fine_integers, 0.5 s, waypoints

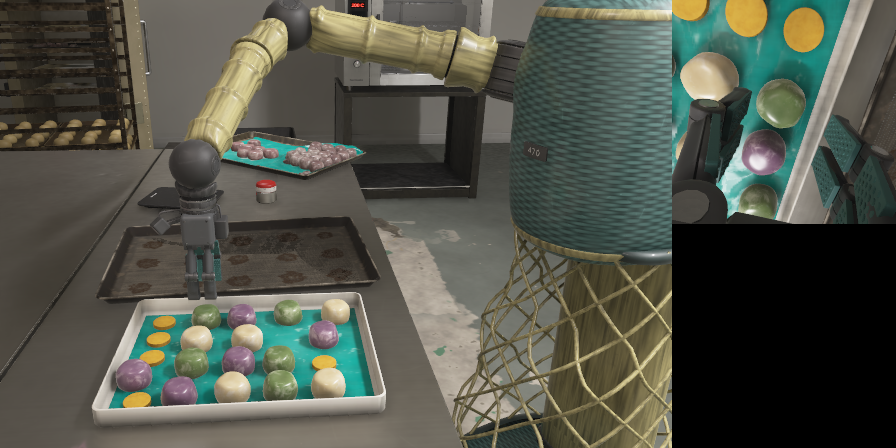R 810 -183 92, -1 0 -100, -40 -92 0, 65. Base. Camera 1046 843 614, -41 -83 -37, -90 44 1
81018,-18269,9237,-30759,6380,108,6505,0,0,0

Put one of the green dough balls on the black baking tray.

81226,-18162,7658,-30746,6429,1,6503,2,0,1
